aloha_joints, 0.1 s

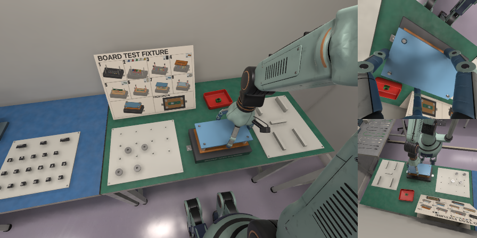R joints 11 1 129 3 39 -103, 317 -64 112, -1 0 -100, 1 100 0, 124, tips 0 -70 147, 61 35 149, -60 35 148. Torso joints 165. Base. Head -10 56. Camera 51 198 643, 55 -10 -83, -17 -98 0
[0.192, 0.022, 2.251, 0.056, 0.687, -1.795, 0.87, 0.000, -0.070, 0.147, 0.061, 0.035, 0.149, -0.060, 0.035, 0.148, 0.165, 0.000, 0.000, 0.000, -0.175, 0.976]

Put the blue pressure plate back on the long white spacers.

[0.193, 0.023, 2.251, 0.060, 0.685, -1.798, 0.76, 0.000, -0.060, 0.148, 0.046, 0.028, 0.151, -0.046, 0.028, 0.151, 0.165, 0.000, 0.000, 0.000, -0.174, 0.976]
